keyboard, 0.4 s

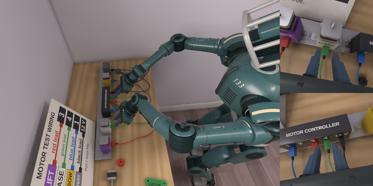R -161 852 711, -67 74 -7, -10 0 99, 25. L -142 851 508, -60 80 -5, -10 -1 100, 25. Base. Camera 936, -2 77 64, 100 2 0

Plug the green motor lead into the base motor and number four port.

R> d52 r65 w5 z35 L> d52 r64 w5 z35
